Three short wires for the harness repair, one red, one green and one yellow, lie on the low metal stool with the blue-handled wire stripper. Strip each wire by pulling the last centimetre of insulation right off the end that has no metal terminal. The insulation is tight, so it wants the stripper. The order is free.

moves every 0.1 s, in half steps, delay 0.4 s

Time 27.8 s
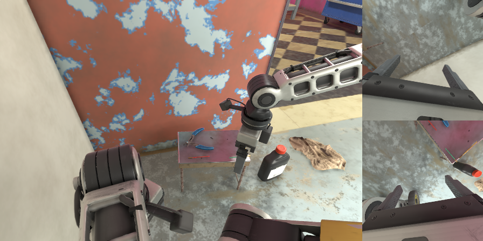C540 R544612342500600500549500587110e608524333 L480604284500600500451500413110e503542216

hold
Le492500497
Le480498493
Le471496493
R499498503500500500460 L497496503503504503500
R496496510500500500460 L490488513509514507500e482496488
R488492522500498500460 L481476527519528514500e480498482
R480490534500496500464 L469460545530544525500e472498475
R472486546500496500500 L463448556533556534500
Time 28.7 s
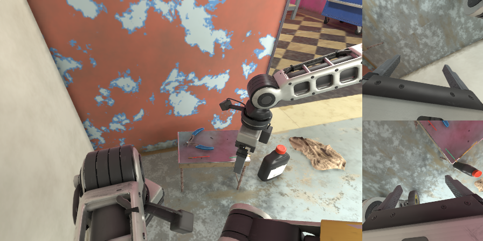C540 R544612342500600500549500587096e608524333 L480604284500600500451500413110e500541215

R468480559500494500500 L459440562535562542500
R464478565500494500500 L457436563536562550500
R461478568500494500500 L457434563534560555500
R461478568500494500500 L457432563529556559500
R461476568500494500500 L457432563527550565500
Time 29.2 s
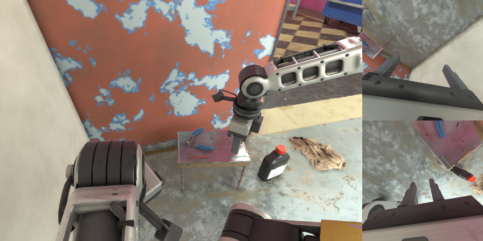C540 R538609353500600500546500589034e603524338 L472593297481593530418502442110e491540209

R461476568500494500500 L459430562525546570500
R461478568500494500500 L461430562522540573500
R462480565500494500500 L460430560521534576500
R465482562500494500500 L459428558519530579500
R470486553502494499500 L461428557516522580500e503498529
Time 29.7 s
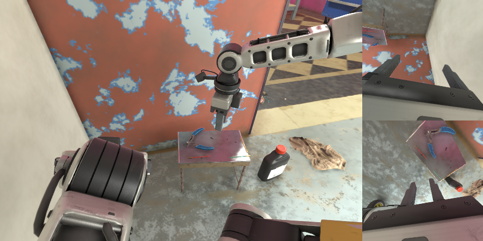C540 R528603371500600500541500591034e591523345 L460574314460562567410459484110e482536205

R477494540 L464430554514514581500e496492538
R485502528 L468434548513508579500e482480546
R492508516501498502500 L467434546514504576500e477472555
R494510507 L472438542513502568500
R499508503500500500500 L483454531510500550500
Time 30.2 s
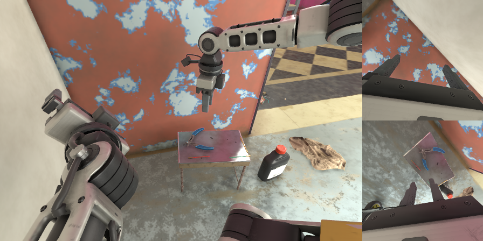C540 R520599386500600500536500593034e578522350 L450556329449516585457410492110e480535212

R501506502 L491470519507498532500
R500502500 L497486508
hold
L499500498500500500500
hold
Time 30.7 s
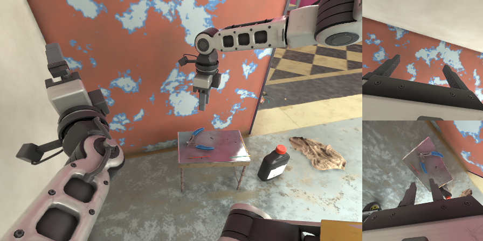C540 R518601388500600500536500593034e575523350 L444542339451481585508402483110e476528224

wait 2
R500502500 L500502500
R500512500e500510500 L500510500e500510500
R500524500e500524500 L500524500e500524500
R500538500e499538498 L500538500e500536500
R500548500e495544498 L500548500e502540504
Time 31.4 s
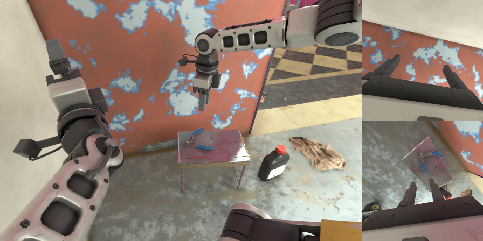C540 R518601388500600500536500593034e575523350 L444542339451480585510402483110e476528225

R500552500e495544498 L500552500e502542506
R498546501e497542499 L500546500e501540502
R498540501e500540500 L501540502e500540500
R500538500e501540502 L501538502e500540500
R502540499e503540501 L500540500e500542500
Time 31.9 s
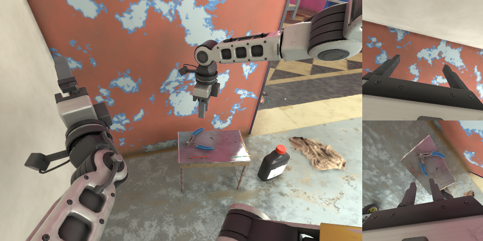C540 R518611388500600500536500593034e574532349 L444553339451480585510402483110e476537225

R502540499e502542499 L500540500e499542498
R500540500e500542500 L500542500e500542500
R498540501e500542500 L500540500e500542500
R500542500e500542500 L500542500e500542500
R500542500e500542500 L500542500e500542500
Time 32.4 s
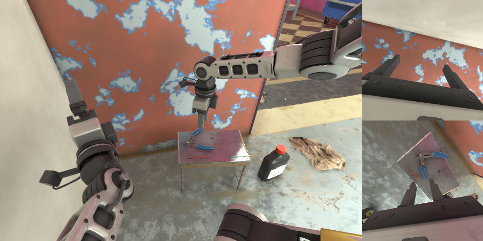C540 R518622388500600500536500593034e574543349 L444564339451480585510402482110e476548225

R500534500e503540503 L500534500e498542496
R500520500e506530504 L500520500e496534495
R500506500
hold
hold
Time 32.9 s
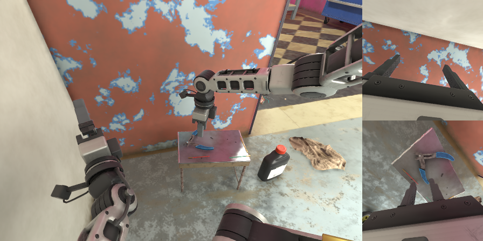C540 R518633388500600500536500593034e574554349 L444574339451480585510402482110e476559225

hold
hold
R500510500
R500522500 L500500500
R502536499
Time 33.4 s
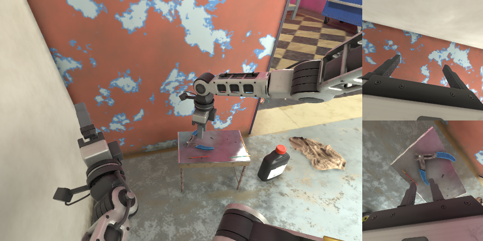C540 R518634388500600500536500593034e575556350 L444575339451480585510402483110e475561225

R502546499500498500500
R502552499
R500552500
R500548500
R500542500
R501532502
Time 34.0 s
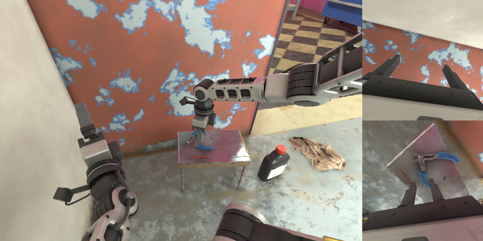C540 R519641388500600500535500594034e571558348 L444575339451480585510402483110e475561225

R501524502
R500516500
R500510500
R500508500500498500500
hold
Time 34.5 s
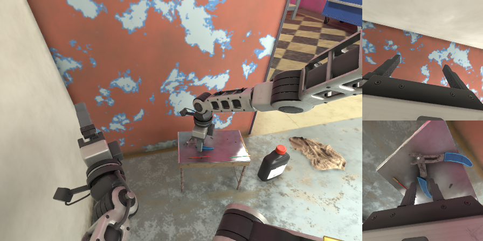C540 R519653389500600500535500594034e560559345 L444575339451480585510402483110e475561225

hold
hold
R499504498500500500466
R499502498
hold
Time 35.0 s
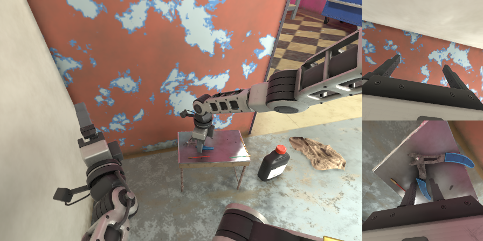C540 R519654389500600500534500594034e559559345 L444575339451480585510402482110e475561225

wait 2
R500492500
R499480498
R493462499500504504500
R482446494495508509500
R463432485487516516500
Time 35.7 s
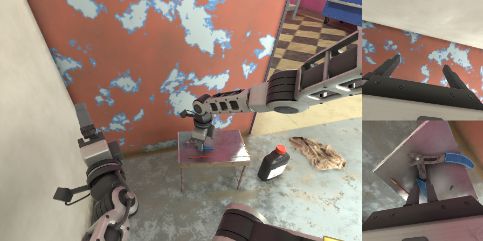C540 R519654389500600500534500594017e560559345 L444575339451480585510402482110e475561225

R442424474482526525500
R423420467475534530500
R414418464471536534500
R411418463466536533500
R411416463464536532500
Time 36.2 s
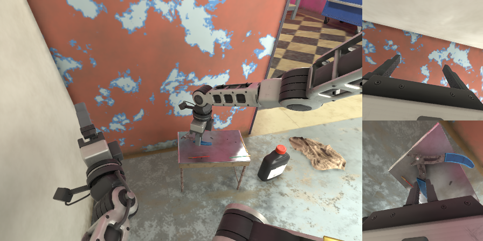C540 R513641386491599495542509590017e570559347 L444575339451480585510402482110e475561225

R409414464461536531500
R411414463458534530500
R411412463456530529500
R412410465455528527500
R414412464452526524500
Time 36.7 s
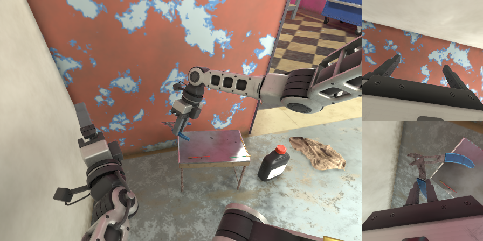C540 R492621377461589477560543568017e569560345 L444575339451480585510402483110e475561225

R414412464449524523500
R416410465449522523500
R417408467449520523500
R417408467446516522500
R417410467446512520500
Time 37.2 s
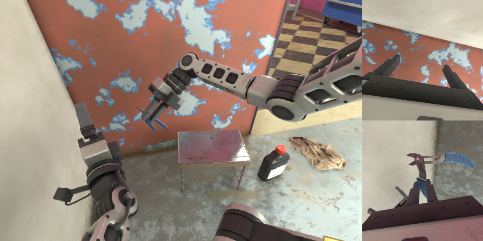C540 R466595367430559459556580519017e557562341 L444575339451480585510402483110e475561225

R422414469447508520500
R430422473451506518500
R448440478464504513500
R467462488477502507500
R485482495489502505500
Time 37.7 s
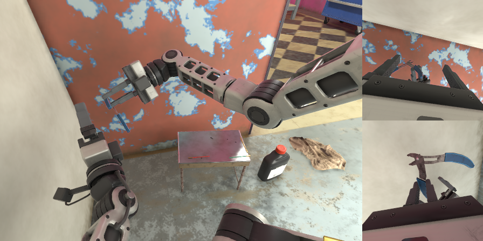C540 R444570358415520450539587469017e541560335 L444575339451480585510402483110e475561225

hold
hold
hold
hold
R505502491
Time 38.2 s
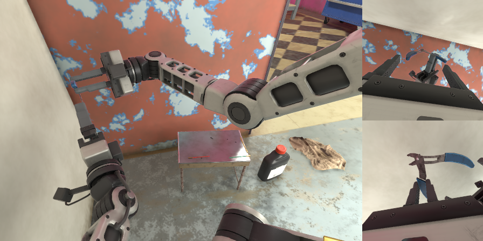C540 R434559354413500450530579447017e535558332 L444575339451480585510402483110e475561225

R508504484
R513506475501500502500
R517508469503500503500
R515516474
R509524485
R503534497
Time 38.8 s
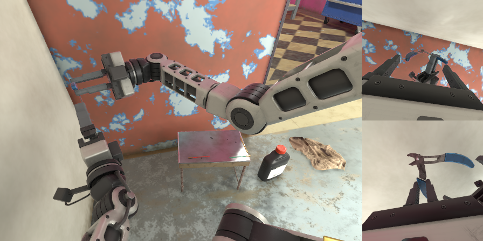C540 R436560351413500451530580448017e537561329 L444575339451480585510402483110e475561225

R498540501503498501500
R499534498510498504500
R503522492520500511500
R510512483531500517500
R514502477540500523500
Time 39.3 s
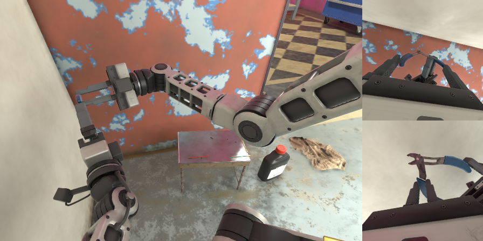C540 R438567347413500450529581449017e539564326 L444575339451480585510402483110e475561224

R515500474545500525500
R515500474543500526500e526516485
R513498479534500520500
R509498485525500513500 L500500500500500500460
R503500492 L500500500500500500460
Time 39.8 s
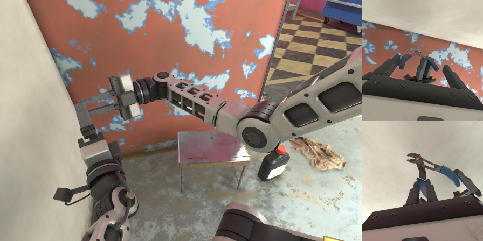C540 R440570343413500450514596476017e542567323 L444575339451480585510402483110e475561224

L500498500500500500460
R501502497500498500500 L499498503501500502460
L499498503501500502490
L499498503500500500490
L499498503500500500490
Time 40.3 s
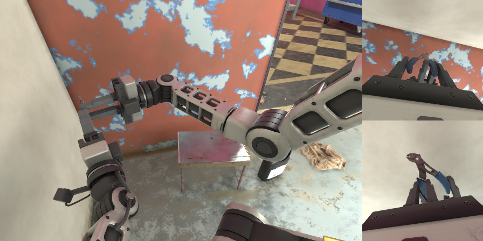C540 R442569340413500451503600495017e546569321 L444575338451481585510402483068e475561224

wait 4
R501502497499500498510
R501502497499500498509
hold
hold
hold
L500500500
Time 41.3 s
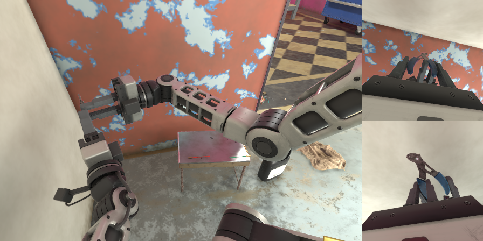C540 R442569340413500451502600496017e546569321 L444575339451480585510402482068e476561225

hold
R502498504
R512500508
R523500514
R539504521502498499500
R553510528507498497500
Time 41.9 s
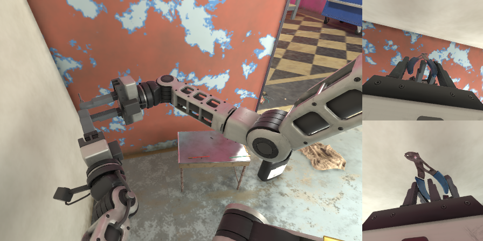C540 R442570339413500451503600496026e546569321 L444575339451480585510402483068e476561225

R563530532518498492494
R570554534535496485500
R575578534552494479500
R579592534561490475500
R582598535564484471500
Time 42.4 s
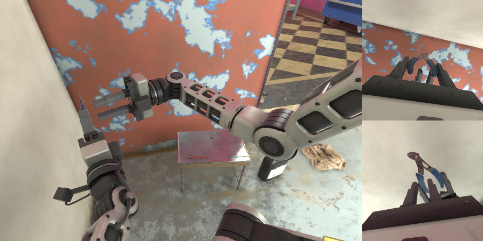C540 R452571345413504450505600500026e554571324 L444575339451480585510402483068e476561225

R585600538563480470500
R587600538561476470500
R587598538559472469500
R588596540557468466500
R588596541554466463500
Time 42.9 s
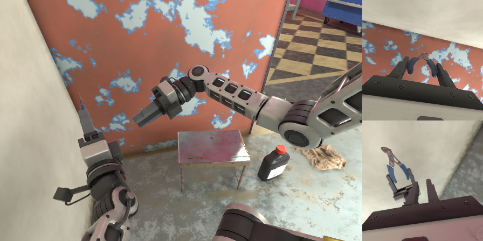C540 R473594354424547455523584549020e571569332 L444575339451480585510402483068e476561225

R588594541549462462500
R590592541546460459500
R590590541542460459500
R588586540537460459500
R575576534530464464500
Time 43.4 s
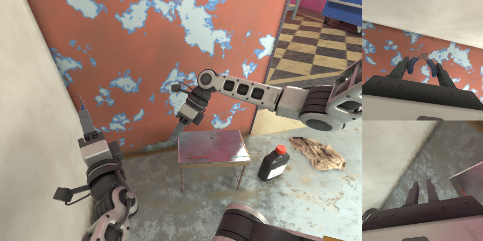C540 R496620365455585473521539590020e580564339 L444575339451480585510402483068e476561225

R554560525521474472500
R532544515512484482500
R513524505
R503510501
R499504498500500500500
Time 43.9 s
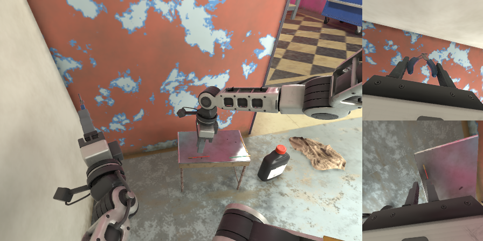C540 R517641374492600495495505600020e580562342 L444575339451480585510402483068e476561225

hold
hold
hold
R500510500500500500493
R500520500
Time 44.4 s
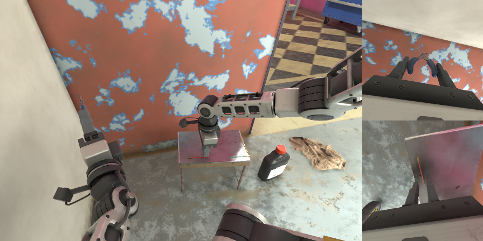C540 R521647376500600500488500599020e577562342 L444575339451480585510402483068e476561225

R500526500
R501528502
R501522502
R500514500
hold
hold
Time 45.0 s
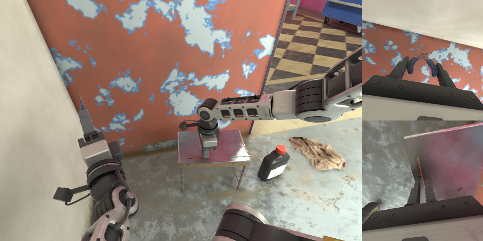C540 R521652376500600500488500599013e574563341 L444575339451480585510402483068e476561225

R500502500500502500487
hold
R500502500500500500500
hold
R499502498
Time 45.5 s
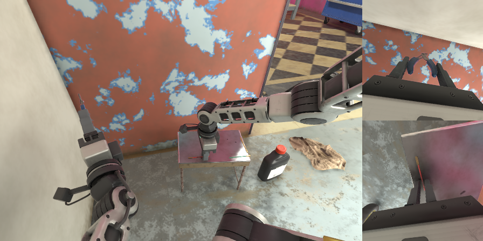C540 R522654376500600500489500599009e573564340 L444575339451480585510402483068e476561225

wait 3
R499492498
R497480499500502500500
R491460499501510502500
R479444496503522503500
R458430493504542505500
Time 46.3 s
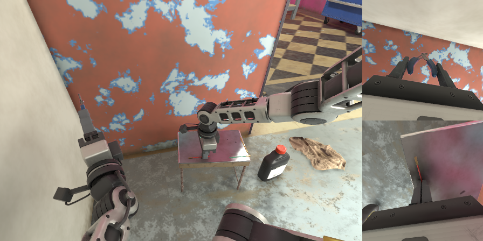C540 R521654376500600500489500599002e573564340 L444575339451480585510402483068e476561225

R438422491506562508500
R426418487507574512500
R421416487506582515500
R417414487504584516500
R417414487502584516500 L500500500500500500508
